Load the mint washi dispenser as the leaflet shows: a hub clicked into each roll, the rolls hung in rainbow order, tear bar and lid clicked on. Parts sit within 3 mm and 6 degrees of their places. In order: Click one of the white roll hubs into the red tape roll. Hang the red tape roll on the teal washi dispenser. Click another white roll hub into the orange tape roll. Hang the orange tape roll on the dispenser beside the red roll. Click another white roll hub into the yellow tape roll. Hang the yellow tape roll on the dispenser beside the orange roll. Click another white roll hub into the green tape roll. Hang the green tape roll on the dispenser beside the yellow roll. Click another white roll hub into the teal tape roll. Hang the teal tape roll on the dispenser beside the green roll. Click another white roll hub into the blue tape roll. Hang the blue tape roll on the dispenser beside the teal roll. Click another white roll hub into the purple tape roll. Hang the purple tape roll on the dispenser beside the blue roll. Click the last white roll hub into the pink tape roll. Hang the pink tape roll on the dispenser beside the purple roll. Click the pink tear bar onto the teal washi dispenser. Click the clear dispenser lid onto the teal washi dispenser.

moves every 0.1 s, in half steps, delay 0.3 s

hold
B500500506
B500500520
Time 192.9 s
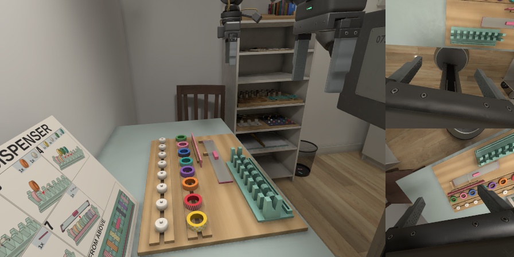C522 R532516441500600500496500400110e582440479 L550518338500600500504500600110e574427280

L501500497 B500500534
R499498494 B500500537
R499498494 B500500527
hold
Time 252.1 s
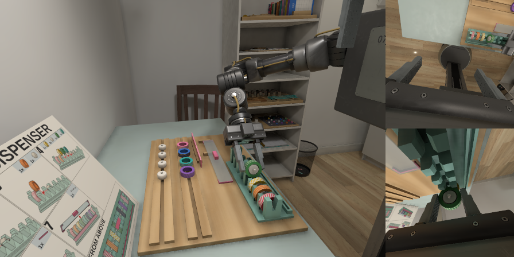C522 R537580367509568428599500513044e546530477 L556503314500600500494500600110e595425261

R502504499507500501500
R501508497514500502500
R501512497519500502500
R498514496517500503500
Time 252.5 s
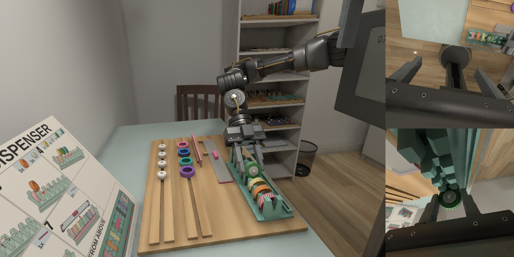C522 R537581367509568428599500513044e546531477 L555503314500600500494500600110e595425261

R501520497516500501500e479482470
R501520497514500502500
R501518497513500503500
R500514500507500501510
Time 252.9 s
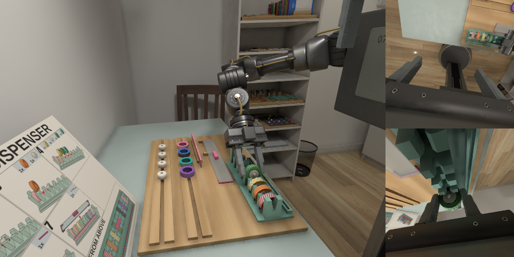C522 R537584367508576436599500513044e542528472 L555503314500600500494500600110e595425261

R500508500503500501508
hold
R500500500
R500498500
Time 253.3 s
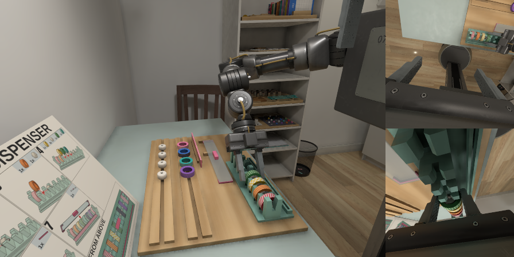C522 R537588366508582443599500513044e539526467 L555503314500600500494500600110e595425261

R500488500
R496474502501498502500
R485452505501488511500
R472436512498476523500
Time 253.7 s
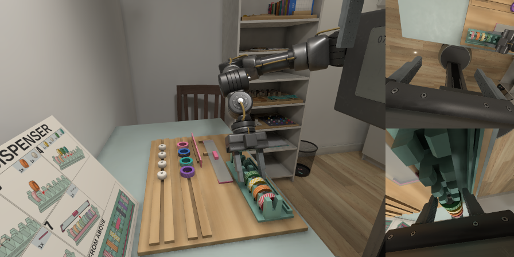C522 R537588366507582443599500513052e539526467 L555503314500600500494500600110e595425261

R456434520496456542500
R439440526496440560500
R426454530496432569500
R420464533495430570500
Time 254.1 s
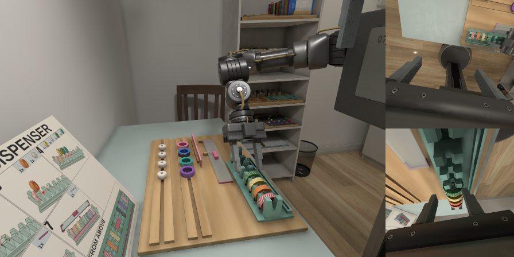C522 R534579368505582443597509522052e538519468 L555503314500600500494500600110e595425261

R417474535496428572500e521484537
R417482535496430572500e518490531
R417488535496430572500e519498529
R417492535496430572500e513500521
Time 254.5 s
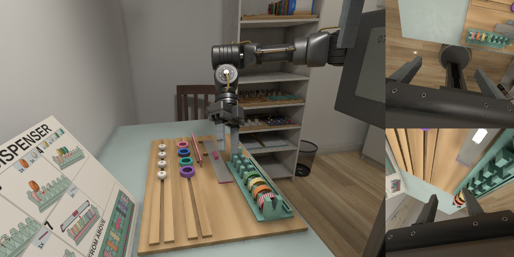C522 R519568374494580440562550561052e540512474 L556503314500600500494500600110e595425261

R417500535496430573500e506502513
R418506537495428574500e503504505
R420510536496428572500e496502491
R421516535496430572500e487498478
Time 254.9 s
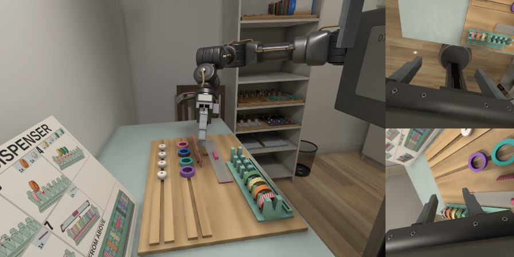C522 R501565381487573432492567574052e544510480 L556503314500600500494500600110e595425261

R425526533494430572500
R431532532496430572500
R444538526496438564500
R458540519497450553500
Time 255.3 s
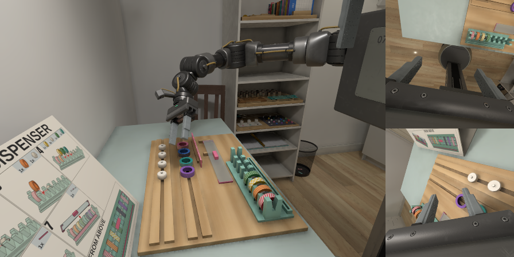C522 R483567389490563423426547549052e543510478 L556503314500600500494500600110e595425261

R479536511498470532500
R491524504500488513500
R499512503500498504500
hold
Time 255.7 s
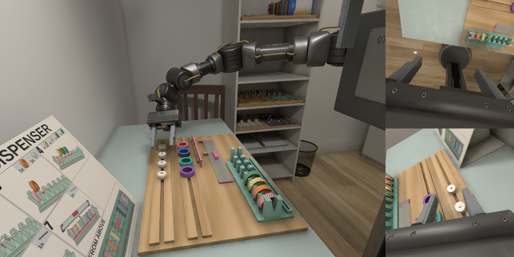C522 R471575395499558418400506506052e536512466 L555503314500600500494500600110e595425261

hold
hold
R499510498500500500464
R500522500
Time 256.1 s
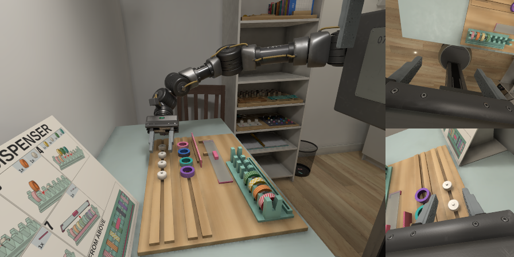C522 R470578396499557418400500501052e535514463 L556503314500600500494500600110e595425261

R500530500
R500532500
R500530500
R500520500
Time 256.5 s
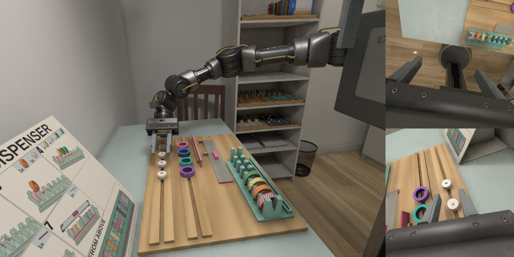C522 R470581395499557418400500501030e535516463 L555503314500600500494500600110e595425261

R500512500
hold
R502502499
R502502499502500499484
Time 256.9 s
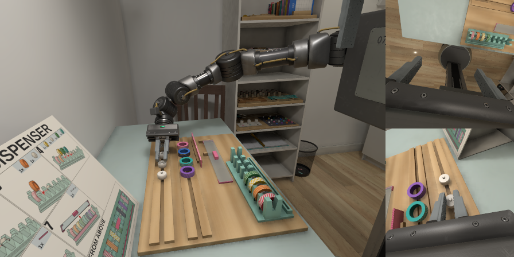C522 R470587395499557418400500501016e535519461 L555503314500600500494500600110e595425261

R500502500
R500502500500500500500
hold
R500500500
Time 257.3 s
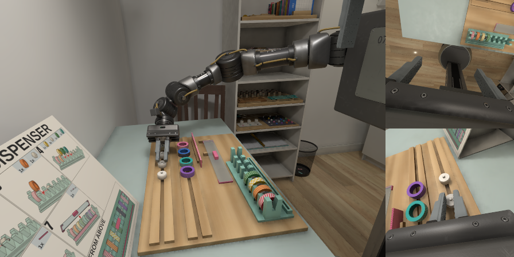C522 R470587395499558418400500501009e535520460 L556503314500600500494500600110e595425261

R503488501
R512472505
R537460520500496500500
R564458533500492500500
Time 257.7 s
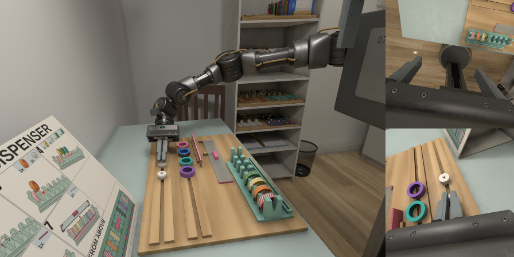C522 R470587395499557418400500501005e535520461 L555503314500600500494500600110e595425261

R575472538500486500500
R570490537499482498500
R551504526499484498500
R530508516499488498500
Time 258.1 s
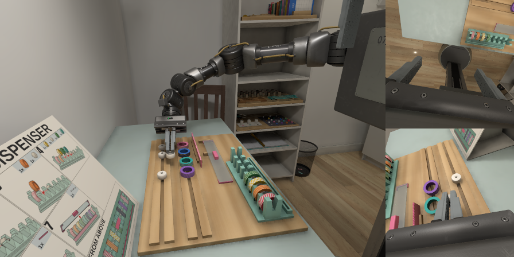C522 R479579400502558418400499497005e539513471 L555503314500600500494500600110e595425261

R515506508
hold
hold
hold
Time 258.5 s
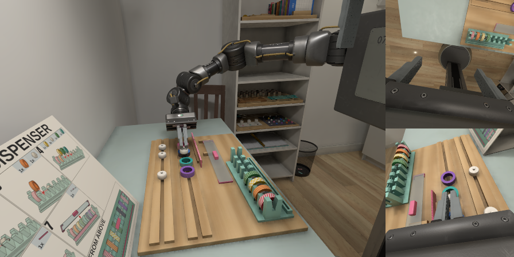C522 R489580405511557419401500487005e543511478 L555503314500600500494500600110e595425261

R503500483
R505500466
R505502462
R504506469
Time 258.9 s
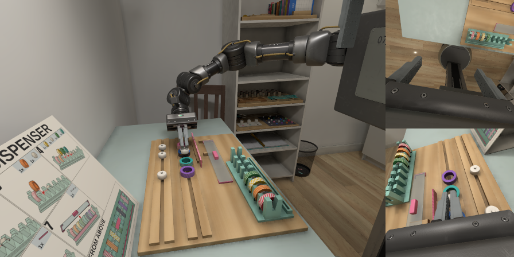C522 R489580405511557419401500487005e543511478 L556503314500600500494500600110e595425261

R502510481
R503514492
R501518497
R500520500
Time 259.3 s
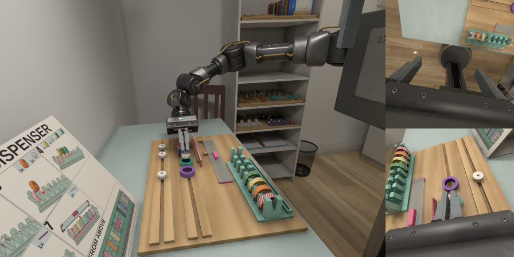C522 R490581398511557419401500487005e542512476 L555503314500600500494500600110e595425261

R500522500
R500526500
R500524500
R500522500
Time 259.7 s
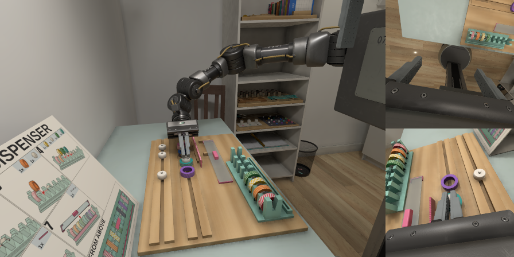C522 R490585397511557419401500487005e541514475 L555503314500600500494500600110e595425261

R500524500503500501500
hold
hold
R500508500
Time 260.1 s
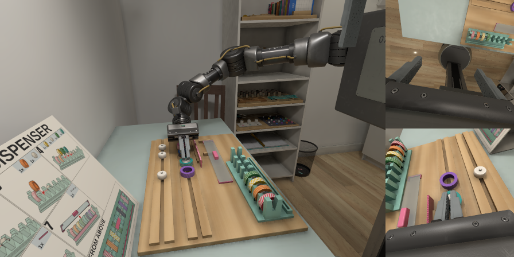C522 R490587397510556418401499487005e541517474 L556503314500600500494500600110e595425261

R500498500504500498540
R500496500504500498540
R500496500503500501540
R502496499501500502532
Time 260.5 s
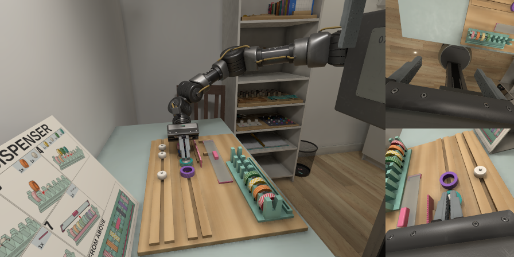C522 R490587397511557418401500487005e541516474 L556503314500600500494500600110e595425261

hold
hold
R500502500
R500514500
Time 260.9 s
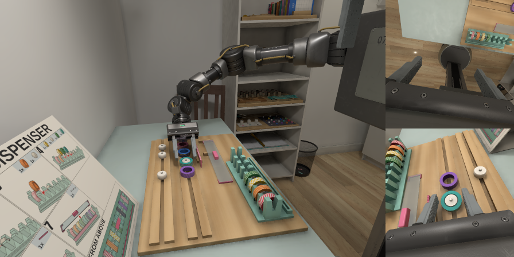C522 R490586397511557419401500487053e541515474 L556503314500600500494500600110e595425261

R500526500
R500522500
R500510500500500500477
hold
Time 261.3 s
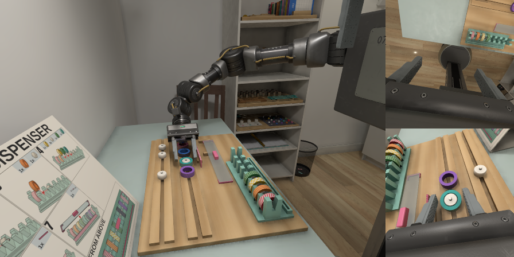C522 R490588397511557419401500487053e541516474 L555503314500600500494500600110e595425261

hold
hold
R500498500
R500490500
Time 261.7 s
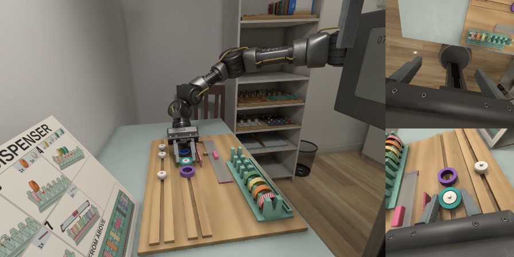C522 R490590397511557419401500487044e541518473 L555503314500600500494500600110e595425261

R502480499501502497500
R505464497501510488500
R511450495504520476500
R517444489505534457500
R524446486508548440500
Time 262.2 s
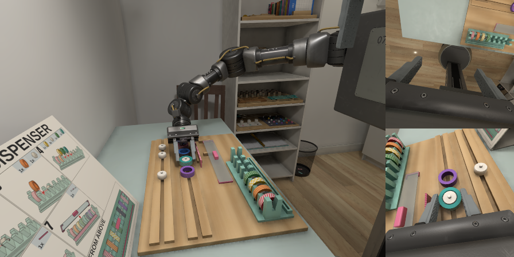C522 R490588397511558419401501487044e541516474 L555503314500600500494500600110e595425261

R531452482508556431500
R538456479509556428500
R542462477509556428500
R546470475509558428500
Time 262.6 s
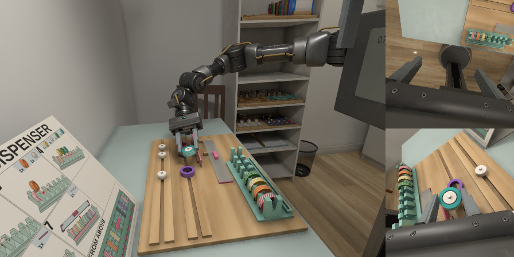C522 R493577395508558419405530513045e544513480 L555503314500600500494500600110e595425261

R552476474509558428500
R554480473509558428500
R555488472509558428500e505506506
R555494472509558428500e501502502
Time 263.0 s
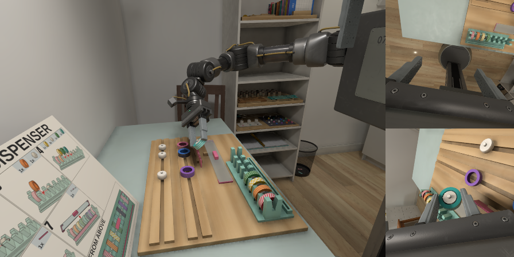C522 R502569390505561421446569549044e548514486 L555503314500600500494500600110e595425261

R557498471509558428500
R559502470509558428500
R560508472509558428500
R558516473509558428500
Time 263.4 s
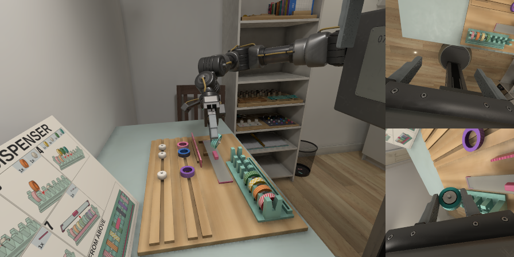C522 R514566384503564423512576564044e550515488 L555503314500600500494500600110e595425261

R554524473509556428500
R550530475509556428500
R538536483509550437500e497524490
R526536489506540450500e498520492
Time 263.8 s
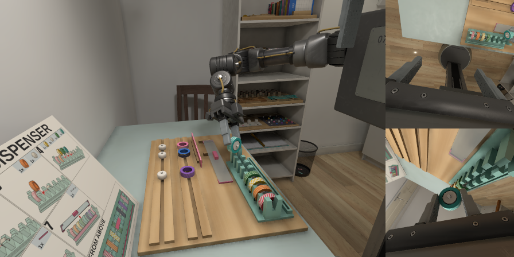C522 R527568379505567426572549549044e550519486 L556503314500600500494500600110e595425261

R513528494504526469500
R505518497503512487500
R502508499
hold
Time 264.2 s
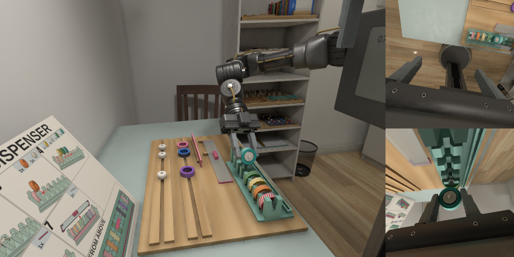C522 R535576374510568427598506519044e549524484 L555503314500600500494500600110e595425261

R500500500500500500500
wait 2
R498508501
R499514503
R500512504
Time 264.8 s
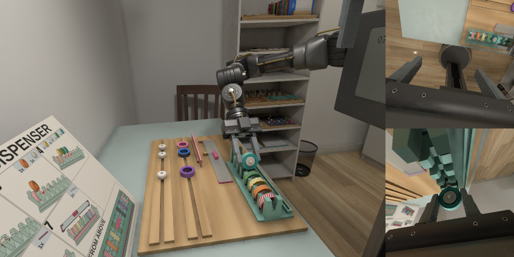C522 R536578374510568428599500513044e549526483 L555503314500600500494500600110e595425261

hold
R500502504
hold
R501504502
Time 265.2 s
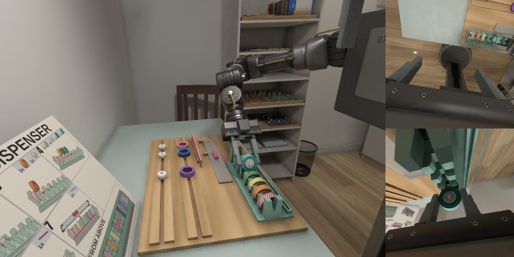C522 R536580374510568428599500514044e549527483 L555503314500600500494500600110e595425261

R500508500
hold
R500504500502500499500
hold
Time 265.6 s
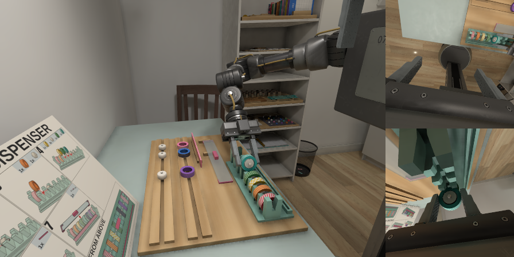C522 R536581375510568428599500513044e550527484 L555503314500600500494500600110e595425261

hold
R502504499507500501500
R501508497515500504500
R501510497517500503500
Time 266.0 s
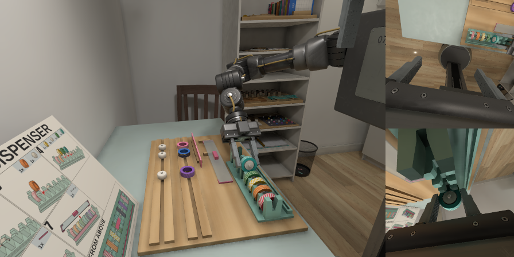C522 R536582375510569428599500513044e549528483 L555503314500600500494500600110e595425261

R501512497517500503500
R499518498517500503500
R499522498516500501500
R499520498512500501500
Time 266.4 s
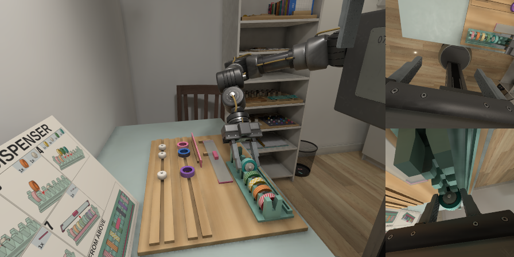C522 R536583375509575434599500513044e546526480 L555503314500600500494500600110e595425261

R501514497507500501510
R500508500503500501508
hold
hold
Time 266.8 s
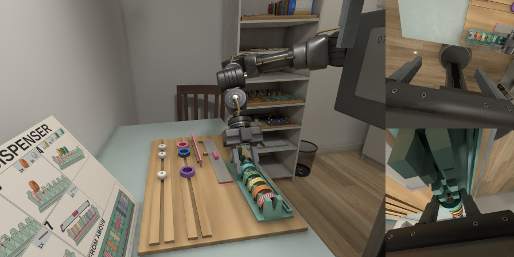C522 R536587374508581442599500513044e542525474 L556503314500600500494500600110e595425261

R500496500
R500486500
R496472502501498502500
R486452507499488512500
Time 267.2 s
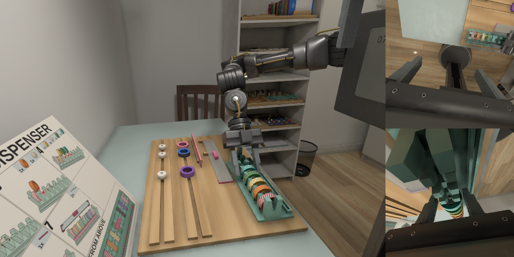C522 R536588374508582443599500513052e542525473 L555503314500600500494500600110e595425261

R470434515499476525500
R451432527497456544500
R437442534496440560500e513448530
R424454540496432567500
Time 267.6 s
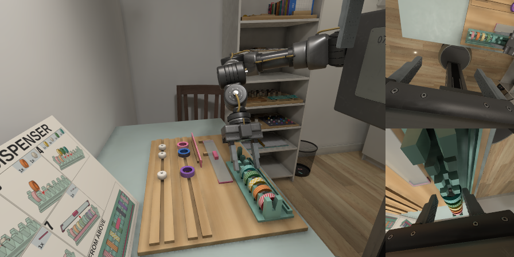C522 R534582375507582444599503517052e542521474 L555503314500600500494500600110e595425261

R420464542496430569500
R415474545496428572500
R417482544496428572500
R417490544496430572500
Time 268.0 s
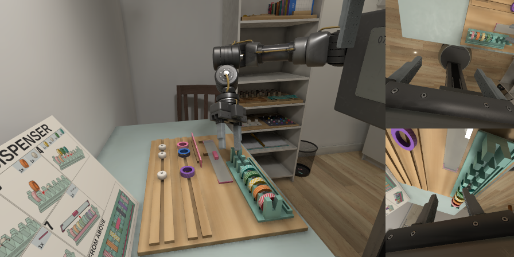C522 R521570382497581442575540552052e544511480 L556503314500600500494500600110e595425261

R417494544496430572500
R417500544496428572500e508496507
R418504546496428572500
R420510545495428574500
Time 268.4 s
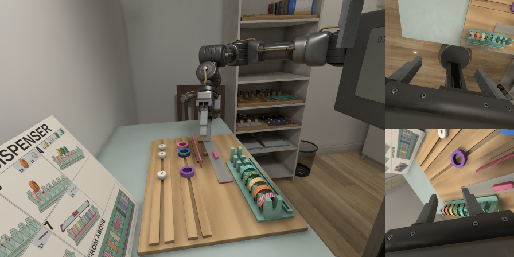C522 R506566390489576436520565574052e549510486 L555503314500600500494500600110e595425261

R423516543494430572500
R423524543496430572500
R428532540497432571500
R443538533496440564500
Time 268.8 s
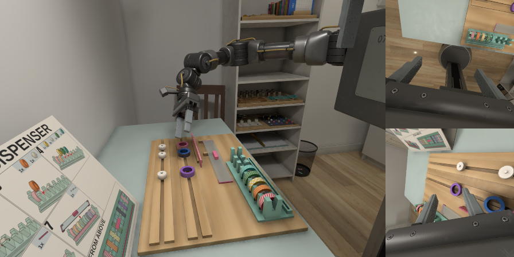C522 R488566400488567427448559562052e548509486 L556503314500600500494500600110e595425261

R458540523496450551500
R478536513497470530500
R490526507500488513500
R497514504500498504500
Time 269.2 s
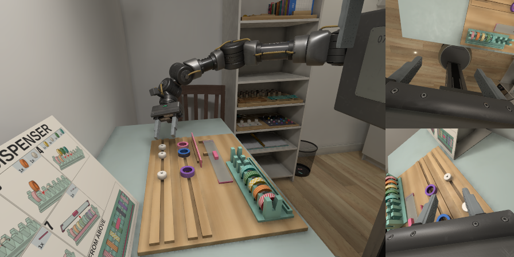C522 R471573409496558419402514515052e540510473 L555503314500600500494500600110e595425261

R500504500501500502500
hold
hold
R500510500500500500464
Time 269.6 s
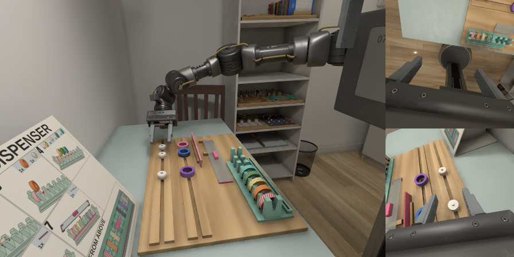C522 R467578411500557418400500500052e536514465 L555503314500600500494500600110e595425261

R502522499
R502530499
R500530500
R500528500
